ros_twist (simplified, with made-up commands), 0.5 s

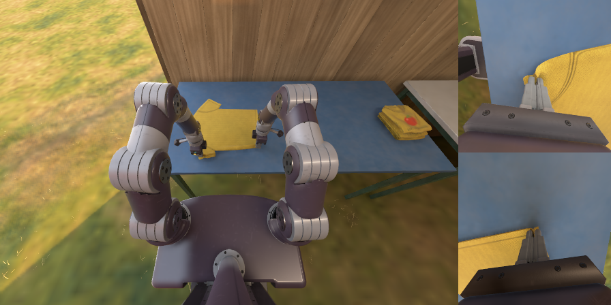R 481 -165 21, -1 0 -100, -100 6 1, 4. L 420 158 23, 0 0 -100, 100 -5 0, 4. Base. Head 0 60. Camera 10 0 753, 50 0 -87, 0 -100 0

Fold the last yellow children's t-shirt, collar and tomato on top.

right_twist: {linear: {x: -0.067, y: 0.000, z: 0.000}, angular: {x: 0.00, y: 0.01, z: 0.04}}
right_gripper: {position: 0.003}
left_twist: {linear: {x: -0.076, y: -0.002, z: 0.002}, angular: {x: 0.00, y: -0.01, z: 0.04}}
left_gripper: {position: 0.006}
cmd_vel: {linear: {x: 0.000, y: 0.000}, angular: {z: 0.000}}
head: {pan: 0.00, tilt: 0.00}
